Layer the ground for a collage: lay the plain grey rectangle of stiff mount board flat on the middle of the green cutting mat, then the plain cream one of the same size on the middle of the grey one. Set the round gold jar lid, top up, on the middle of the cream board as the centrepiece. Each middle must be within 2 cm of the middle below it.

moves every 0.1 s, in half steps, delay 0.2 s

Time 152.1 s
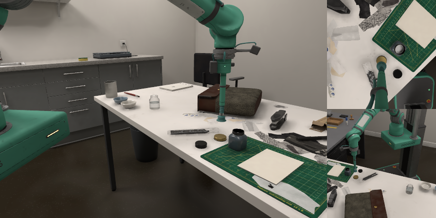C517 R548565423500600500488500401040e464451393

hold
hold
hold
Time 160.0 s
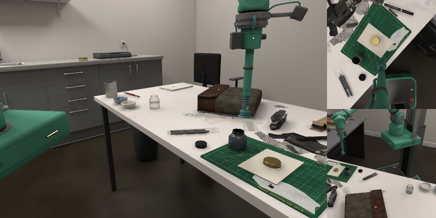C517 R548545377500600500487500401040e457436370

hold
hold
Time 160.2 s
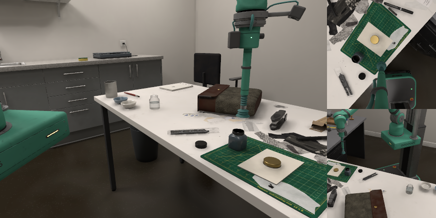C517 R548545377500600500487500401040e457436370

hold
hold
hold
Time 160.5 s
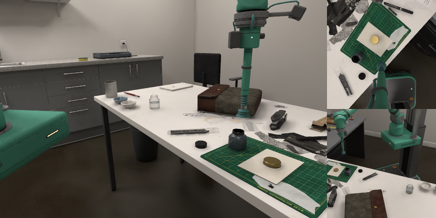C517 R548545377500600500487500401040e458436370

R497496500
hold
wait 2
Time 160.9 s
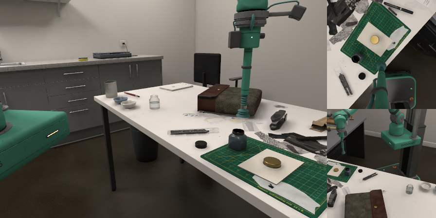C517 R548545377500600500487500401040e457436370

R499498498
hold
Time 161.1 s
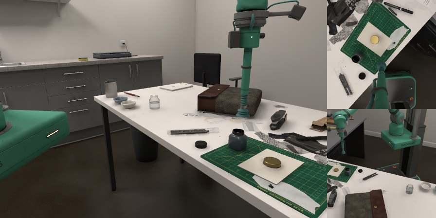C517 R548545377500600500487500401040e457436370

hold
hold
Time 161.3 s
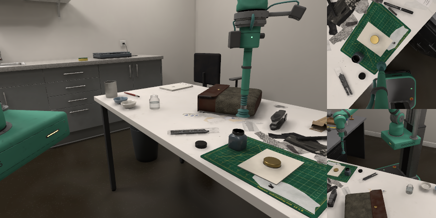C517 R548545377500600500487500401040e457436370

hold
hold
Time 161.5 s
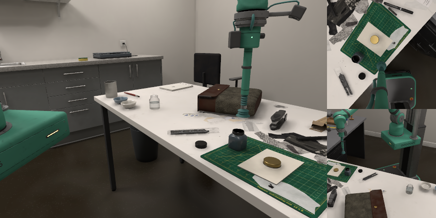C517 R548545377500600500487500401040e457436370

hold
hold
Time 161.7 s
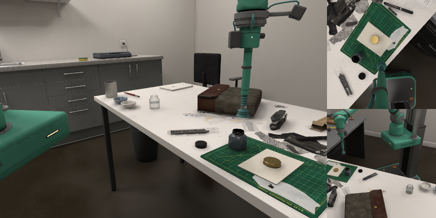C517 R548545377500600500487500401040e457436370

done
